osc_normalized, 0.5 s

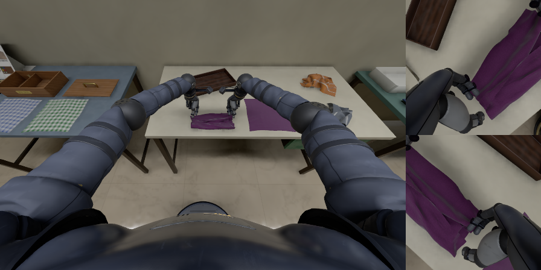R 652 -172 919, -43 -10 -90, 88 20 -44, 30, tips 15 24 125, 24 69 126, 6 69 125, -10 40 66, -21 39 59. L 650 52 920, -43 9 -90, -88 17 44, 30, tips 15 -24 124, 24 -69 125, 6 -69 125, -10 -41 66, -21 -39 59. Base. Head 0 57. Camera 120 0 1523, 54 0 -84, 0 -100 0

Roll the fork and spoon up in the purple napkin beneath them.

[0.000, 0.000, 0.000, 0.000, 0.000, 0.000, 0.38, 0.000, 0.000, 0.000, 0.000, 0.000, 0.000, 0.000, 0.000, 0.000, 0.000, 0.000, 0.000, 0.000, 0.000, 0.000, 0.000, 0.000, 0.000, 0.000, 0.000, 0.000, 0.37, 0.000, 0.000, 0.000, 0.000, 0.000, 0.000, 0.000, 0.000, 0.000, 0.000, 0.000, 0.000, 0.000, 0.000, 0.000, 0.348, 0.000, -0.003, 0.000, 0.000]
